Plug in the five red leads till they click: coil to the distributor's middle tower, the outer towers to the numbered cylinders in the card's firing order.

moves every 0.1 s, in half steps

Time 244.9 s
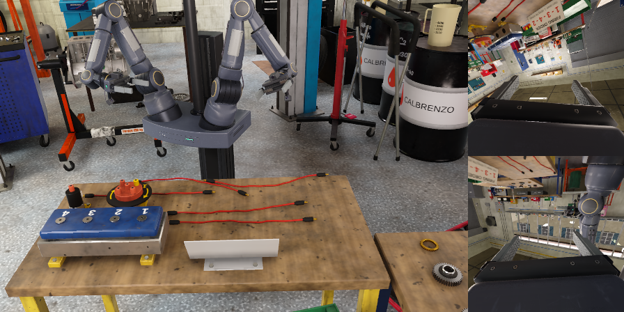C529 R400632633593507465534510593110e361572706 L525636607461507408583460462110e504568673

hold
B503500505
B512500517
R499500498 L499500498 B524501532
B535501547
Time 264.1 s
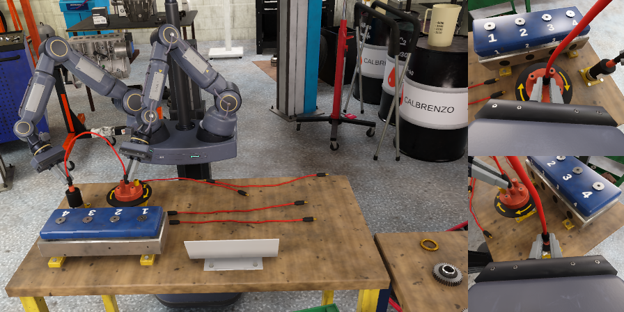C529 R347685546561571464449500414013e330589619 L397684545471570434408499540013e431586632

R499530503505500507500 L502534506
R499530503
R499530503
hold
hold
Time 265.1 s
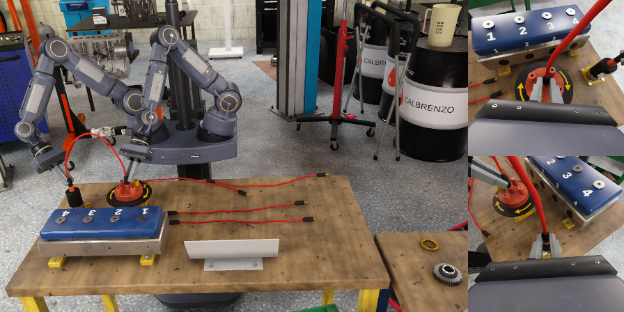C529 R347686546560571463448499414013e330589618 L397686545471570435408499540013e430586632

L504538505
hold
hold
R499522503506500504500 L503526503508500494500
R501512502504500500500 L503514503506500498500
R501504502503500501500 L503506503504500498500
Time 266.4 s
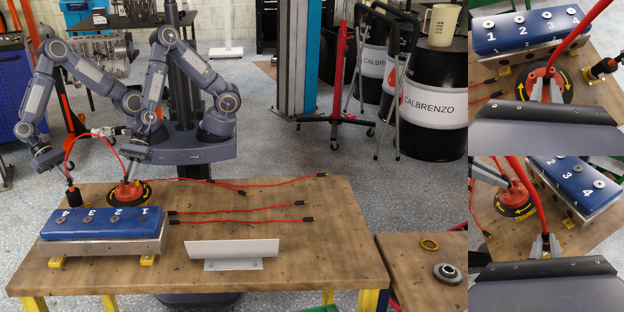C529 R347686546561570464449500414013e330589619 L397686545471570435408500540013e430586633

hold
hold
hold
hold
hold
R503500503
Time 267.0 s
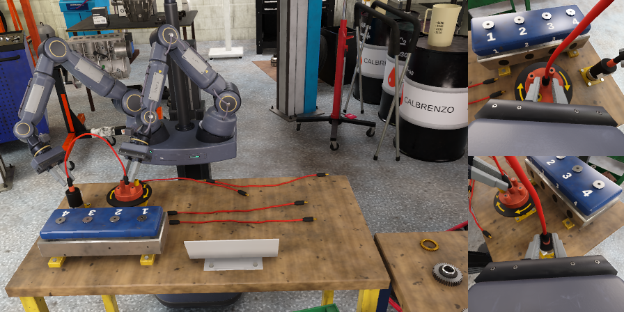C529 R347686545561570464449500414024e330589619 L396685545471570435408499540024e431586632

L503502503
hold
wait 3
R496492506 L506492508
R489482509 L509486516
R484464513 L514476522
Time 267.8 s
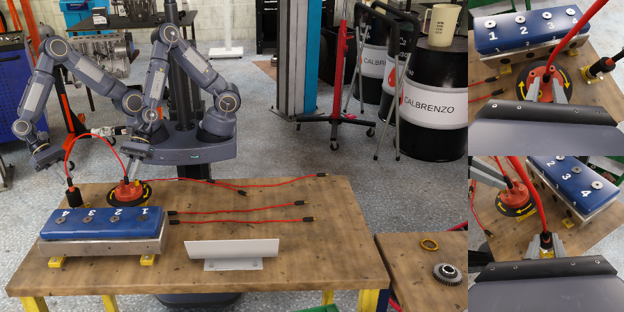C529 R345683547561570464448500414024e331588620 L398684547471570435408499540024e432584634

R485448515501500502500 L517472525499502498500
R492426512502498504500 L524480520503502497500
R500410506500498506500 L525488513505502496500
R512398502501498508500 L528496506504504494500
R518396501501498508500 L529500503503506492500
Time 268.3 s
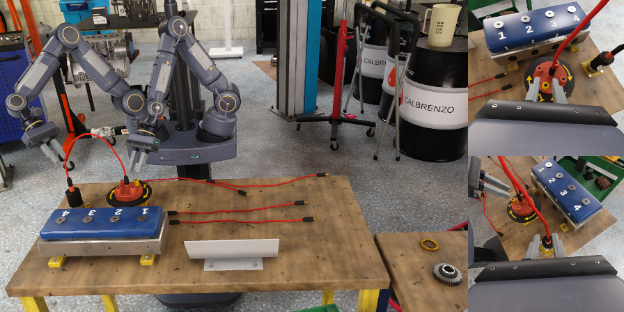C529 R344661548558574465450499414024e340579628 L404680551472573438410502543024e439579636

R523398499502496510500 L539504501507506491500
R532404498504496514500 L549506499510508487500
R543414495506494519500 L566508498513510484500
R554424495507492523500 L585512497515512479500
R560440494507492527500 L599514498518514475500
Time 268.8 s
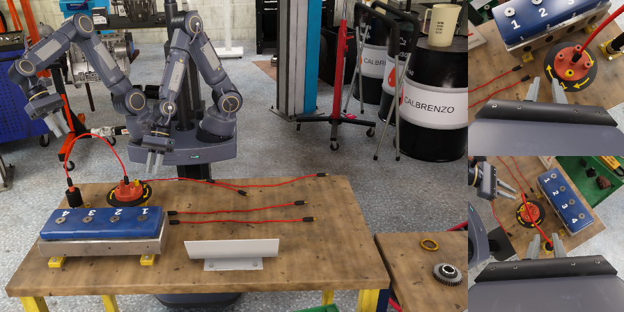C529 R355638547546584472455495411024e351572636 L421683550479583449415510551024e454573624

R562454494506492530500 L603514498520516474500
R564466493507492532500 L605512497520516474500
R568472491509490533500 L611514495519518473500
R569480493509490531500 L611514495519518473500
R566488492509490531500 L609514496521516472500
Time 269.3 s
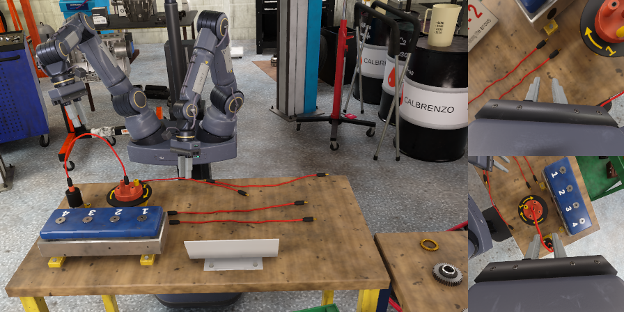C529 R372630544521596481465490407024e352572634 L450687548495594467428519567024e477571611

R564496493509492531500 L607512497521516472500
R564502493509492531500 L607514497519516473500
R569512493507490532500 L609514496519516473500
R566524492507490532500 L606514495519516473500
R564538493509492531500e522518417 L604514496519516473500
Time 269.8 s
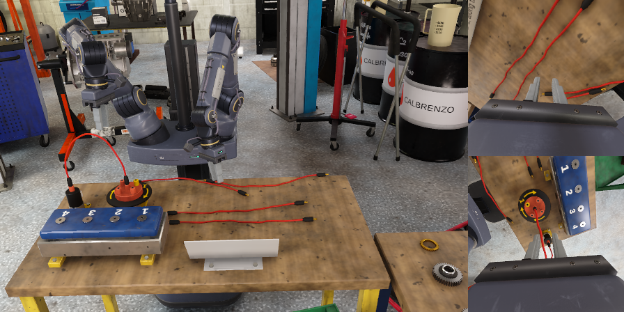C529 R389634542492599490476488404024e354575618 L479691546516597484445522580024e487574604

R562548494508492529500e529522414 L602512496519516473500
R560562493507492527500 L596512497518514475500
R558574493507492527500 L594512498518514475500
R554582495506492526500 L589510495517514478500
R552584496506492524500 L583510496515514479500
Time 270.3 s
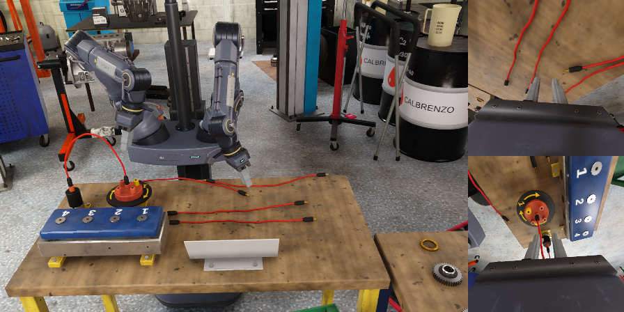C529 R405653539468595495486490401024e365581596 L504694545536593497461518590024e490578596

R552588496508492525500 L585510497515512479500
R552586494508494525500 L584510498515512479500e491522467
R552588494506494526500 L585510497516514476500e490526465
R551586492506492524500 L581508497514514477500e494528466
R552588494506492524500 L584510498515512479500e500530463
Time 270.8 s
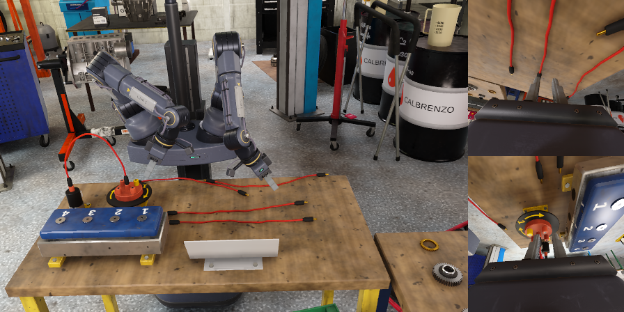C529 R419677537447585498495495400024e387595578 L527697544554584504476511596024e489584588

R550584495506494524500 L581510497515512479500
R550586495506492524500 L581510497515514479500
R547584493505492522500 L576512496513514479500
R540576497505494517500 L562516498510510483500
R530564498504496514500 L546518501510506487500
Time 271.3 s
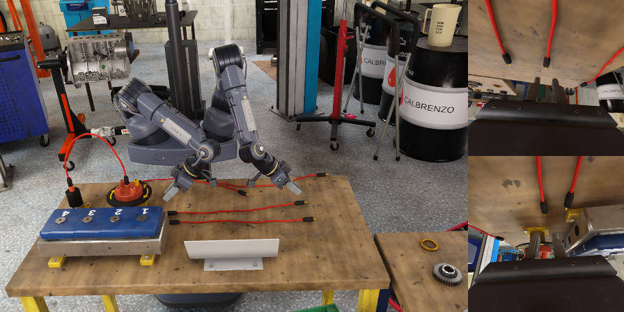C529 R432699535431572499501500400024e411616569 L547701542568572508487502599024e489592578

R514542498501498508500 L523516499506504493500
R504524500 L509512501
R499510503 L501506502499502498500
hold
hold
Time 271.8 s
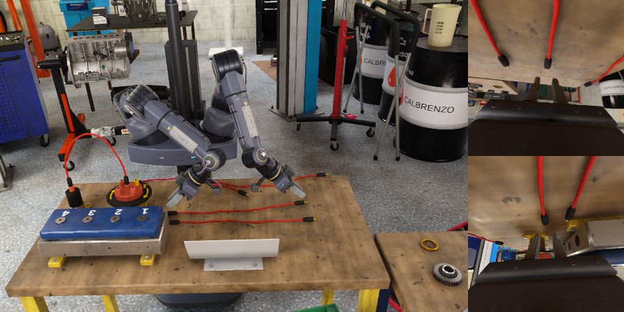C529 R433704535429571499501500400024e416622569 L549704542570571508489500599024e489596575

hold
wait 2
R496498502 L494496502
hold
hold
R496500502
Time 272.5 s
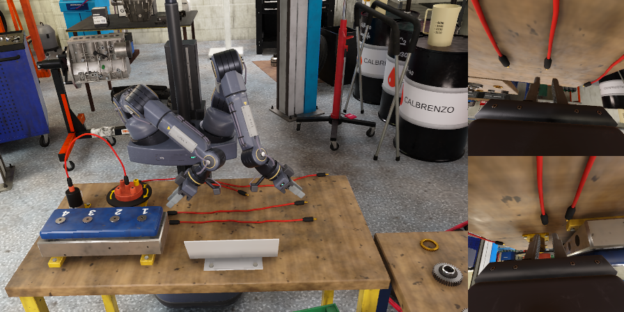C529 R433704535429571499501500400024e416622569 L549703542570571508489500599024e488596575

hold
R498500501 L498500501
R498512501500498500500 L497512503500498500500
R497526503e501522491 L497524503
R497538503500498500500 L499536503
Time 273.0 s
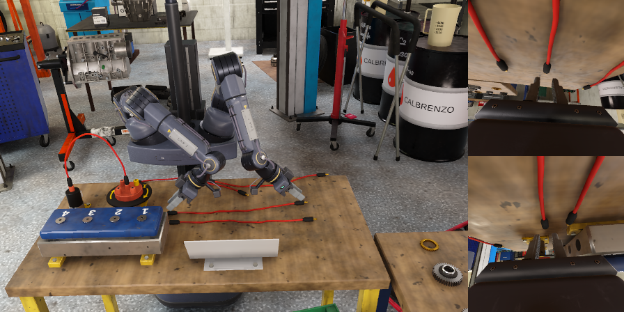C529 R433708535429571498502500400024e416623568 L549707542570571509488500599024e488598574

R498544501500498500500 L496540502
R498534501 L499532503
R496518502 L499518503
R497506503
R499502503
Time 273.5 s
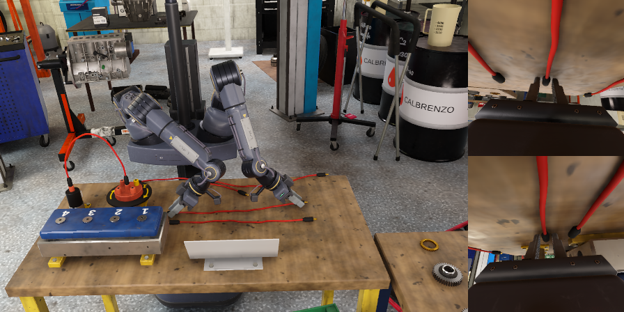C529 R432714535429571498503500400024e417628567 L549714542570571508488500599024e487604570

hold
hold
R498498501500500500476 L498498501500498500476
hold
hold
hold
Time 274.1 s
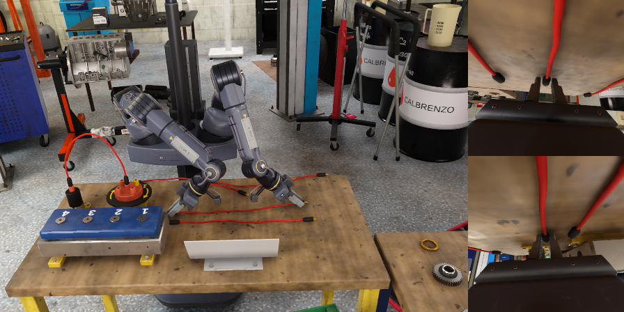C529 R432714535429570498503500400013e417628567 L549714542570571509487500599015e487604570

hold
L499498503
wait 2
R499490503 L496490502500502500500
R499478503499500498500 L492480501
R496458500498502494500 L479468502502504504500
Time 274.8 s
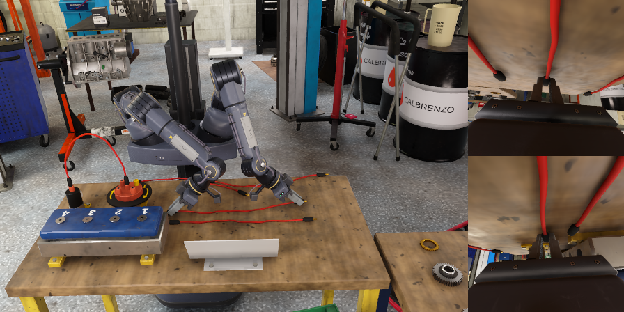C529 R433712535429571498503500400013e417627567 L548712542570571508488500599013e487602571

R490442496499502492500 L464462502503504507500
R476430490496504486500 L446458501505506513500
R463430485496506480500 L426460498506510519500
R455438480494508474500e413440504 L410456498508512525500
R448448478492508471500e405448507 L400456498510512528500
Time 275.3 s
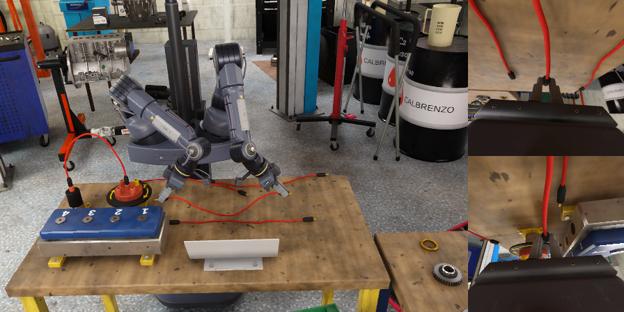C529 R426696531441580498498496400013e402611569 L532701542560580507496494600013e490590581

R447454477492510471500 L393456499510512530500
R447458477492510471500 L393456499512514530500
R446458475492508471500 L393452499510514530500
R447460477492508471500 L395454498510514530500
R447460477491508469500 L393456499510514530500
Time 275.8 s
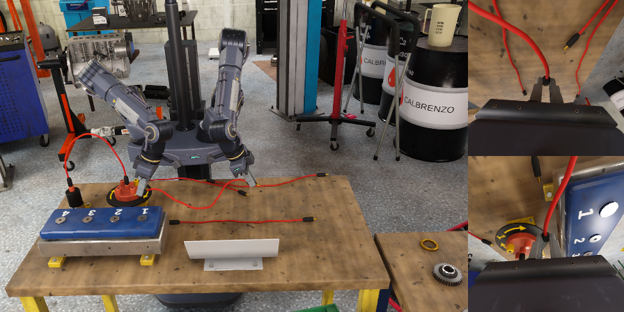C529 R411684524465593495488490401013e377599575 L504689541537592510512485598013e494582592

R449462476491508469500 L393458499510514530500
R448462474492508471500 L393454499510514530500
R449464476494508470500 L395454498510512530500
R448468474492510471500 L393456499510512530500
R449476476492510471500 L396458500510514530500
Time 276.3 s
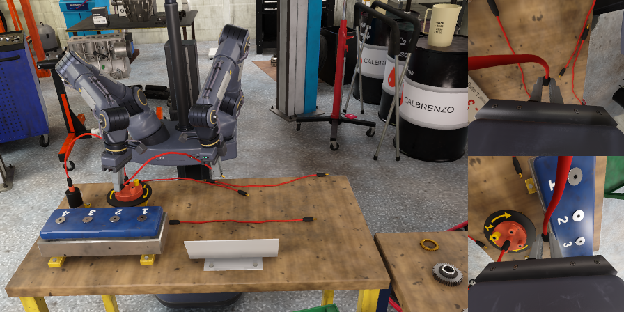C529 R397675517491599490477488403013e358594584 L475678541512598516529481594013e495581593

R448484474491508469500e435510525 L393454499510514530500
R448490474491508469500 L393454499510514530500
R449494476492508471500 L393456499510514530500
R449494476492510471500 L396456500510514530500e476516473
R449494476492510471500 L393454499510514530500
